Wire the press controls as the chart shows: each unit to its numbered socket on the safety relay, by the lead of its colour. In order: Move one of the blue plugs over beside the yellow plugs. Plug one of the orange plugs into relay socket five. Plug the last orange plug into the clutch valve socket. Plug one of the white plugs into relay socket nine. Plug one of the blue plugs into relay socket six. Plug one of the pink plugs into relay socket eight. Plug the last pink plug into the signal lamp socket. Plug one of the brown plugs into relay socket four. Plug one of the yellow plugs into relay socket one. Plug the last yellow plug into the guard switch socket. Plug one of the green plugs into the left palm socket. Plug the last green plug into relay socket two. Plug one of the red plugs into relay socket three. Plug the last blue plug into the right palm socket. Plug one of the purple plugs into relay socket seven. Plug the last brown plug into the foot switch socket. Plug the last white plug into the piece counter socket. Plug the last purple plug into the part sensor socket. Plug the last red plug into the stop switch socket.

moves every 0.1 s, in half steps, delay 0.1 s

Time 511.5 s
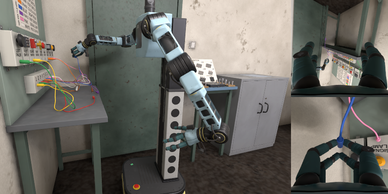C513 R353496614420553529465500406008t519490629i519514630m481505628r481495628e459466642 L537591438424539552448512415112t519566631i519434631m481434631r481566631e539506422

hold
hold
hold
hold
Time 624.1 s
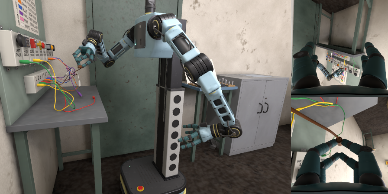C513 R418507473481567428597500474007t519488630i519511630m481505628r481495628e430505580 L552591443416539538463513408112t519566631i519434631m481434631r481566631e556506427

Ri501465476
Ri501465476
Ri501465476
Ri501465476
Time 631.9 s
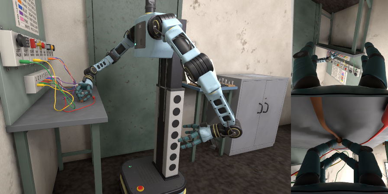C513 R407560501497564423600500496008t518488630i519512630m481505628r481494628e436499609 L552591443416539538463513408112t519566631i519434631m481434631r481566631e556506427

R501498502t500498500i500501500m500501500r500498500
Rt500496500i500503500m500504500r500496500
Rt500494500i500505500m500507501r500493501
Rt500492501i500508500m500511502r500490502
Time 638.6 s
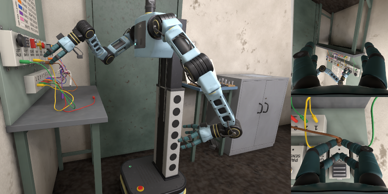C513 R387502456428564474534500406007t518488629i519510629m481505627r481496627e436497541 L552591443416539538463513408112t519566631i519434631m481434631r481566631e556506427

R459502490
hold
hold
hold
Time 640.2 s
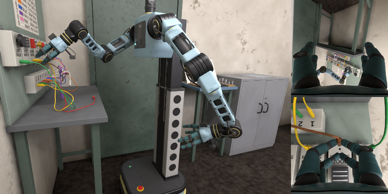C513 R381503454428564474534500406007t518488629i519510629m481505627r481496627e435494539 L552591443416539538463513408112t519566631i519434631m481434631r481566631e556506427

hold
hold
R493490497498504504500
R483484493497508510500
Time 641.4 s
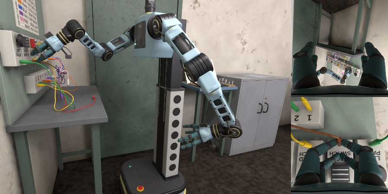C513 R376501452424560475531499405007t518488629i519510629m481505627r481496627e435491537 L552591443416539538463513408112t519566631i519434631m481434631r481566631e556506427

hold
hold
hold
R496498501
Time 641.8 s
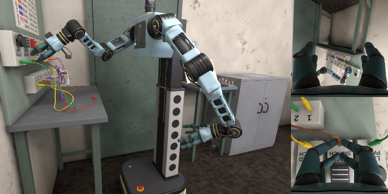C513 R376501452424560475531499405007t518488629i519510629m481505627r481496627e435491537 L552591443416539538463513408112t519566631i519434631m481434631r481566631e556506427

R490498500500500503500
R488498496
R489498498500500503500
R494498499495500511500
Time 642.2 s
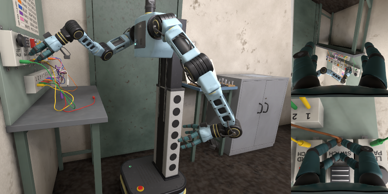C513 R375501452423559475531500405007t518488629i519510629m481505627r481496627e435491537 L552591443416539538463513408112t519566631i519434631m481434631r481566631e556506427

R501496502492500520500i501468479
R502496503491500521500
R504498502493500517500
R501498502
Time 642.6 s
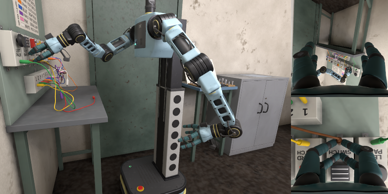C513 R374501452418551473531499405007t518488629i519510629m481505627r481496627e435493539 L552591443416539538463513408112t519566631i519434631m481434631r481566631e556506427

R497498500
R492496499
R489496498
R489496498
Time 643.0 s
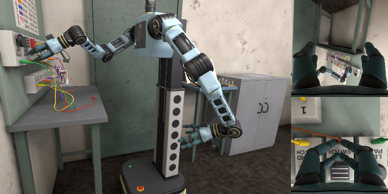C513 R374500451417548472531499405006t519488629i519510629m481505627r481496627e435493539 L553591443416539538463512408112t519566631i519434631m481434631r481566631e556506427

Ri501468479
Ri501468479
Ri501468479
Ri501469479
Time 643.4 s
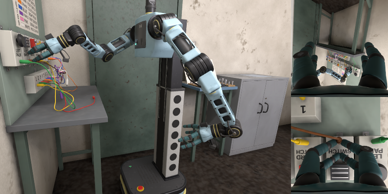C513 R374500451417548472531499405006t519488629i519510629m481505627r481496627e435493539 L553591443416539538463512408112t519566631i519434631m481434631r481566631e556506427

Rt499519491i501475486m500479487r500521487
R496500501500502503500t500507497i500491496m500493496r500508496
R498500501t500499500i500501500m500501500r500499500
Rt500497500i500503500m500503500r500497500
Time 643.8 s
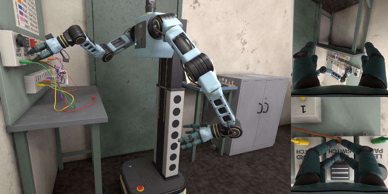C513 R374500451417548473531500405008t519487630i519510629m481506627r481495627e435493539 L553591443416539538463512408112t519566631i519434631m481434631r481566631e556506427

R501500502500500503500
R505506504499496508500
R509508506496492515500
R507508507
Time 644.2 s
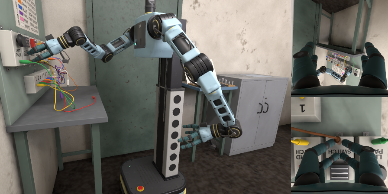C513 R374501451415545472532500405014t519483630i519513629m481508627r481492627e435493539 L552591443416539538463513408112t519566631i519434631m481434631r481566631e556506427

R503504505497496507500
hold
Rt501502499
hold
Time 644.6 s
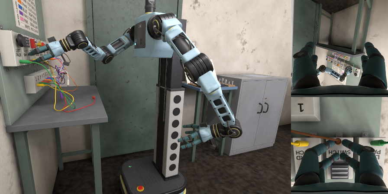C513 R374502452414541469534501406014t519483630i519513629m481508627r481492627e434496542 L552591443416539538463513408112t519566631i519434631m481434631r481566631e556506427

hold
hold
hold
R503500505497500507500t499497501i500501502m500504504r500496504
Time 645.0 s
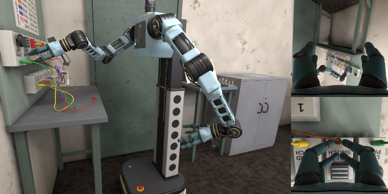C513 R374502452414541469534501406014t519484630i519513629m481508627r481492627e434496542 L552591443416539538463513408112t519566631i519434631m481434631r481566631e556506427

R503502508495500511500i500500503m500503504r500497504
Ri500500502r500498503
R502500506496500505500t500499501i500497501m500499501
Rt500503499i500496498m500496498r500504498
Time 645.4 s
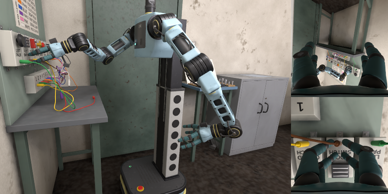C513 R374502452412537468534500406017t518480631i519514631m481512631r481489631e434497544 L552591443416539538463513408112t519566631i519434631m481434631r481566631e556506427

R501498502t500512496i500483492m500484492r500517492
R503494500t500521491i500472483m500472483r500529482
R502490499500500503500t500525488i500467477m500468477r500533476
R498490497
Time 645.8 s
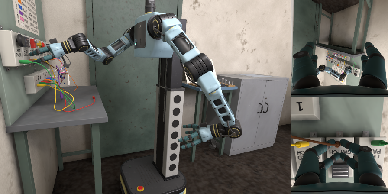C513 R374502452412536468534500406008t519484630i519508629m481506628r481495628e434498544 L552591443416539538463513408112t519566631i519434631m481434631r481566631e556506427

R492492496500500503500
R487494495
R481496494
R478498493
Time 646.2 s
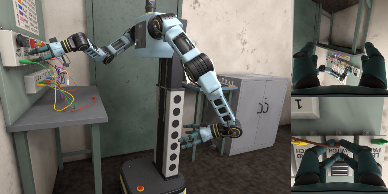C513 R374501452412535468534501406007t519484629i519507628m481505628r481496628e434497543 L553591443416539538463512408112t519566631i519434631m481434631r481566631e556506427

R475500493
hold
hold
hold
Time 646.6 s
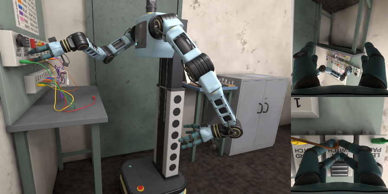C513 R373500451412536468534501406005t519484629i519505627m481505628r481496628e434496542 L553591443416539538463512408112t519566631i519434631m481434631r481566631e556506427

hold
Rt499524488i500472481
R483502497
R493500500
R503500505
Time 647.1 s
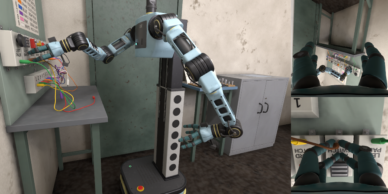C513 R373501451412536468534500406005t519484629i519505626m481505628r481496628e434496542 L553591443416539538463512408112t519566631i519434631m481434631r481566631e556506427

R505498504
hold
R502496503
R502496503
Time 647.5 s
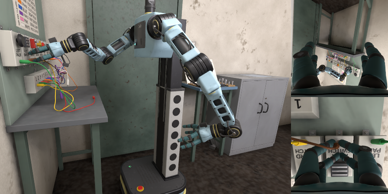C513 R374501451412535468534500406005t519484629i519505627m481505628r481496628e434497543 L552591443416539538463513408112t519566631i519434631m481434631r481566631e556506427

hold
Rt500518491i500479485m500469478r500531477
Rt500513495i500486492m500476485r500524485
Rt500490504i500522507m500515503r500484503
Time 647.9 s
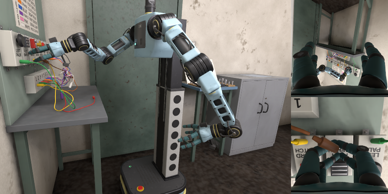C513 R374501451412535468534500406000t518489627i519499624m481505628r481496628e434497543 L552591443416539538463513408112t519566631i519434631m481434631r481566631e556506427

Ri500522507m500516503r500483503
R500498503
Rt500495501m500509501r500490501
hold
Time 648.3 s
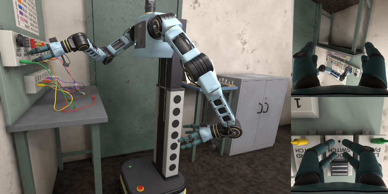C513 R374501452412535468534500406022t519480631i519518631m481519631r481482631e434497543 L552591443416539538463513408112t519566631i519434631m481434631r481566631e556506427

hold
hold
hold
hold
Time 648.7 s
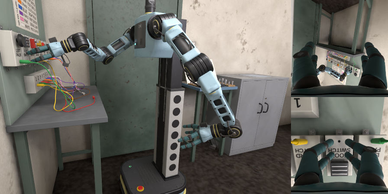C513 R374501451412535468534500406025t519479631i519520631m481521631r481479631e434497543 L552591443416539538463513408112t519566631i519434631m481434631r481566631e556506427

hold
R503498505500500497500
R516490508505500487500
R532482514510500473500
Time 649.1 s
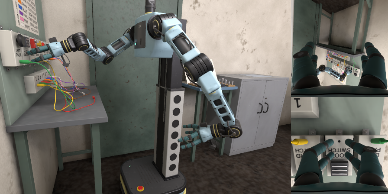C513 R374501452412535468534500406025t519479631i519521631m481521631r481479631e434497543 L552591443416539538463513408112t519566631i519434631m481434631r481566631e556506427

R547472518512500462500
R557462521514500458500
R570446526516500457500
R578434531516500460500
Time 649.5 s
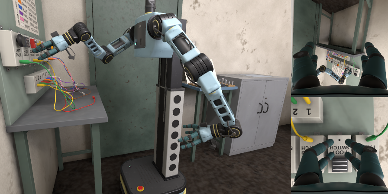C513 R381497454421553471534500406025t519479631i519521631m481521631r481479631e434495541 L552591443416539538463513408112t519566631i519434631m481434631r481566631e556506427

R561448523512500472500
R534472513507502485500
hold
R502498503
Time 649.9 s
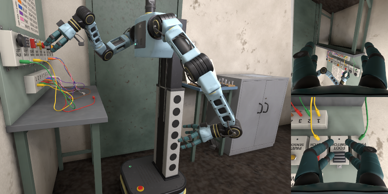C513 R392488458432569475535500406025t519479631i519521631m481521631r481479631e435491537 L553591443416539538463513408112t519566631i519434631m481434631r481566631e556506427

hold
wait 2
R502498503
hold
hold
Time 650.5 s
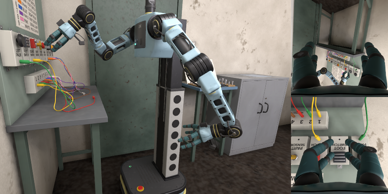C513 R392488458432569476534501406025t519479631i519521631m481521631r481479631e435490536 L552591443416539538463513408112t519566631i519434631m481434631r481566631e556506427

R532518531499502498500
R562540557500504497500
R582556574501506494500
R581562580501508494500
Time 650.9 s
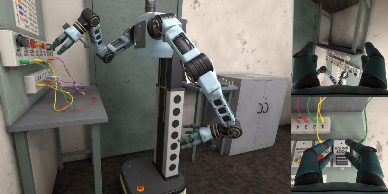C513 R398492464432570477533500406025t519479631i519521631m481521631r481479631e436495539 L552591443416539538463513408112t519566631i519434631m481434631r481566631e556506427

R563570585503510490500
R539580590505510489500
R512586594505510487500
R495588597505510487500
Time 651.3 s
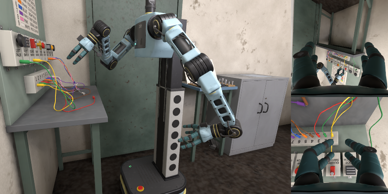C513 R408507480435574481528500404025t519479631i519521631m481521631r481479631e440510554 L553591443416539538463513408112t519566631i519434631m481434631r481566631e556506427

R485590596505510487500
R481590594504508488500
R477586589504508488500
R472584581504508488500
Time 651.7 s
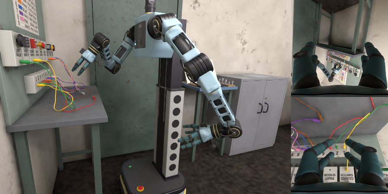C513 R406521495440578485523500403025t519479631i519521631m481521631r481479631e442515567 L552591443416539538463513408112t519566631i519434631m481434631r481566631e556506427

R464576570504508488500
R458570559502506489500
R455566551503506490500
R456562546501506492500
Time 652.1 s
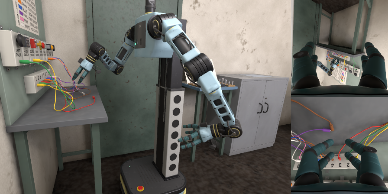C513 R399535507445583489519500402025t519479631i519521631m481521631r481479631e446518581 L552591443416539538463513408112t519566631i519434631m481434631r481566631e556506427

R469542532501504494500
R485520518
hold
hold
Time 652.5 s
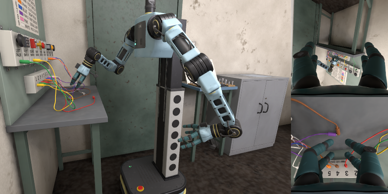C513 R394542512448585491517500401025t519479631i519521631m481521631r481479631e447518586 L552591443416539538463513408112t519566631i519434631m481434631r481566631e556506427

hold
hold
hold
R498500501
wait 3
